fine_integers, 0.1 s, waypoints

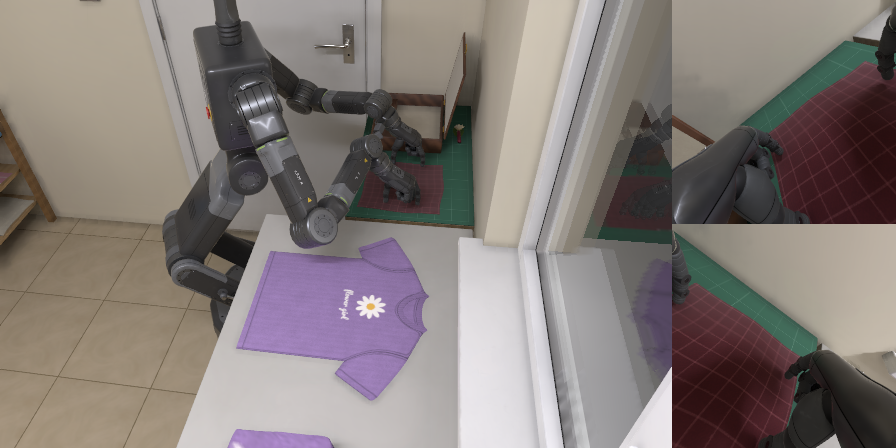R 399 -251 25, 1 3 -100, 88 -48 0, 54, tips 15 0 125, 15 94 125, 6 43 74, -10 40 66, -22 39 60. L 494 -78 25, -2 -3 -100, -87 49 0, 54, tips 15 0 125, 15 -94 125, 6 -43 74, -10 -40 66, -21 -39 60. Base. Camera -132 -1427 1102, 19 71 -67, 95 -30 -5
39908,-25129,2462,-26862,-15877,-439,5410,1492,-23,12475,1531,9433,12529,582,4341,7427,-1008,4005,6630,-2165,3923,5975,49369,-7805,2495,15733,-26794,227,5407,1497,21,12476,1530,-9438,12527,596,-4334,7410,-1008,-4014,6636,-2134,-3908,5992,0,0,0

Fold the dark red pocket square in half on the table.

39963,-25072,1497,-26871,-15868,-522,5409,1496,-47,12471,1535,9428,12585,568,4347,7386,-1013,4008,6664,-2144,3931,5975,49463,-7775,1448,15855,-26735,269,5407,1498,45,12471,1534,-9433,12584,595,-4336,7354,-1012,-4015,6656,-2098,-3910,6019,14,53,4
